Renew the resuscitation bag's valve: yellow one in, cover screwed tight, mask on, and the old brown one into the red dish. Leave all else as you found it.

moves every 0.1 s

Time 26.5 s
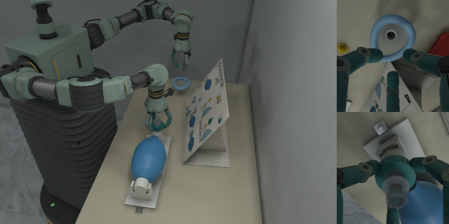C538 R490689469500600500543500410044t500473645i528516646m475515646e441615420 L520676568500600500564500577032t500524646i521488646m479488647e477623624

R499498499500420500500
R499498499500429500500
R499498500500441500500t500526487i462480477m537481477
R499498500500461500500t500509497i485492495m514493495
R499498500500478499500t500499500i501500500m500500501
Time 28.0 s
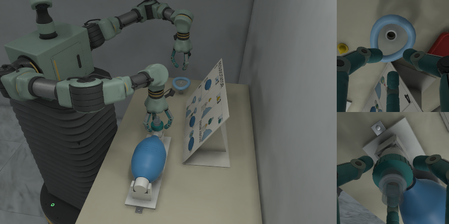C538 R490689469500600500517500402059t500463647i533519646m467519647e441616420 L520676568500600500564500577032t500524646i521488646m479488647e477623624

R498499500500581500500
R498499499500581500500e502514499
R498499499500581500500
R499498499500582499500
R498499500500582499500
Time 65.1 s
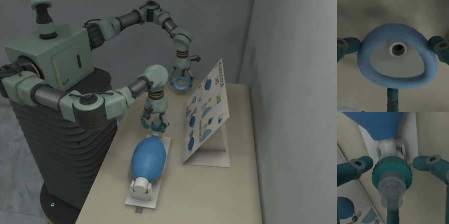C538 R490689469500600500437500578059t500463646i532519646m467519646e442629418 L520699568500600500576499435094t500558647i547473647m454473647e478625623

R498499499500419500500
R498499499500418500500 Lt500455488
R499499499500418500500
R499498500501418500500e500490502 L498499500
R499498500501419500500
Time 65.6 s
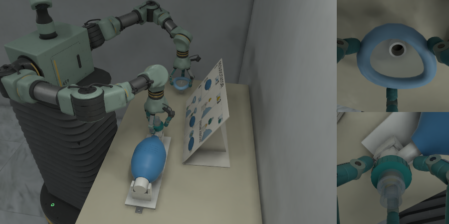C538 R490689469500600500404500471059t500463646i532519646m467519646e442622418 L520699568501600499576499435092t500556646i546473647m456473646e478625623

R499498500500419500500
R499499499500421499500 Lm550533475
R498499499500425499500t500503500i497498500m503498500
R498499500500440500500t500504500i497497500m504498500
R498499499500458500500i497497500m504498500
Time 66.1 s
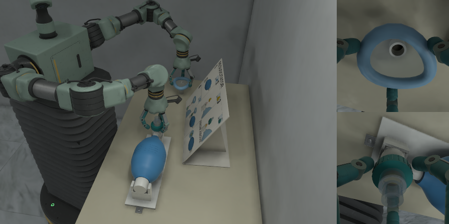C538 R490689469500600500475500403055t500465646i531518646m469518646e441618419 L520699568501600499576499435092t500556646i546473647m455473646e478625623

R499499500500476500500t500504500i497498500m504498500
R499498499500490500500i496498500m504498500
R499498500500502500500t500499500m504498500
R498498499500514500500i501500500m504498500
R498499500500533500500t500508498i491495497m509495497
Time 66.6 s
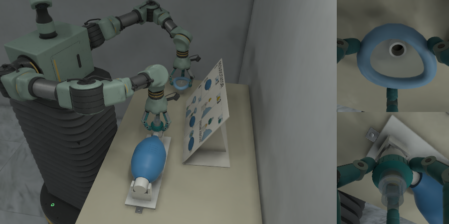C538 R490689469500600500490500400050t500466646i529516647m473516647e442617419 L520699568501600499576499435092t500556646i546473647m455473646e478625623

R498499500500551500500t500524491i472484486m527484485
R499499500500567500500t500537482i458476471m539476470
R499499499500575500500t500539479i456475466m542474466e501516498
R499499499500579500500t500538479m541475467 Lm550534474
R499499499500581500500i457474466
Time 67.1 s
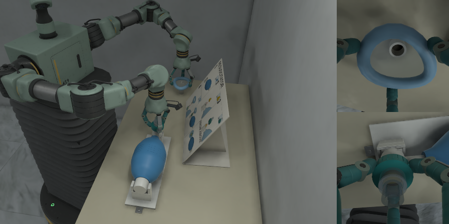C538 R490690469500600500422500438044t500469646i526516646m477515645e442621418 L520699568500600499576499435092t500556646i546473647m455473646e478625623

R499499499500582500500
R499499499500582499500
R498499499500582499500
R498499499500581500500
R498499498500581500500
